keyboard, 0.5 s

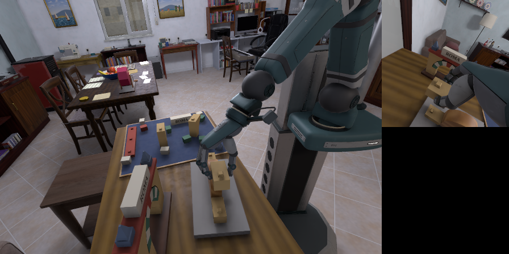R 40 358 342, 2 94 -35, -100 0 -5, 34, tips 16 21 124, 21 70 126, 4 70 125. Base. Camera 589, -5 53 85, 100 9 0

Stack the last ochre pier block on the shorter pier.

> f77 w8 x15
